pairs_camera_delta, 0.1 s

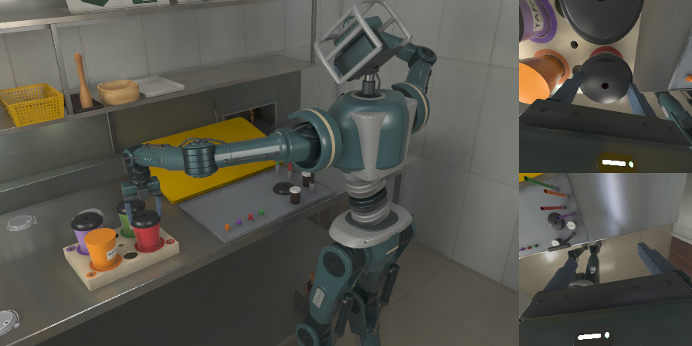R 353 -378 1868, 1 90 43, 78 -28 56, 110. L -366 135 1487, 2 90 43, 92 -18 35, 80. Base. Camera 902, -2 -90 -43

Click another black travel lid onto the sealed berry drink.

R: position x=-4 y=+0 z=+0 rotation rx=+0.0 ry=+0.1 rz=-0.2 | L: position x=-1 y=+14 z=+6 rotation rx=-0.4 ry=-0.2 rz=-0.2 grip=-5 | base forward=+0 left=+0 turn_left=+0.0
